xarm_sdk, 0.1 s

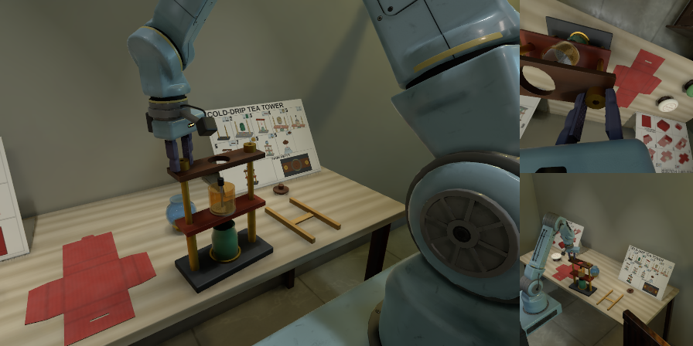R 499 147 273, 0 0 -100, -54 84 0, 27. Camera -17 282 477, 78 -48 -40, -52 -85 -1
arm.set_servo_cartesian([498.7, 146.7, 273.1, 179.9, 0.0, -147.5])
arm.set_gripper_position(318)

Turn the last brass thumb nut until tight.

arm.set_servo_cartesian([504.4, 148.4, 274.1, 179.9, 0.0, -175.5])
arm.set_gripper_position(5)
